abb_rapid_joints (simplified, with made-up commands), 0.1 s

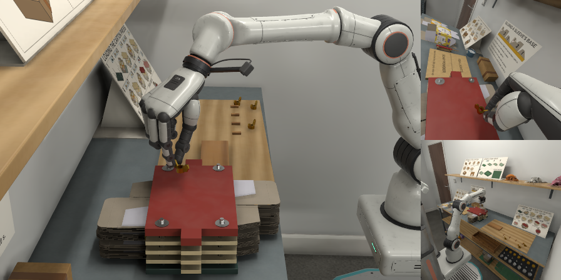R joints -12 19 72 7 66 -58, 701 238 186, 3 4 -100, 71 70 6, 0, tips 21 54 176, 23 75 178, 9 64 91, -14 60 82, -31 59 74. Torso joints 273. Base. Camera 622 1372 759, 0 -91 -42, -100 0 1
MoveAbsJ [-12.0,18.9,71.6,6.6,66.4,-57.9], v10, fine, tool0;
g_MoveTo 0.0;
Set_thumb [21.5,54.4,176.2];
Set_index [23.5,75.2,178.3];
Set_middle [9.3,63.8,91.1];
Set_ring [-14.5,59.6,82.0];
Set_little [-30.7,58.7,74.3];
Set_torso [272.6];
Set_base [0.0,0.0,0.0];

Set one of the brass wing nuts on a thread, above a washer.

MoveAbsJ [-16.6,23.2,66.1,4.3,63.6,-50.4], v400, fine, tool0;
Set_thumb [21.6,61.1,174.5];
Set_index [24.5,68.6,176.1];
Set_middle [9.3,63.8,91.0];
Set_ring [-14.7,59.9,81.9];
Set_little [-30.2,58.7,74.2];
Set_base [-0.2,-0.1,0.0];
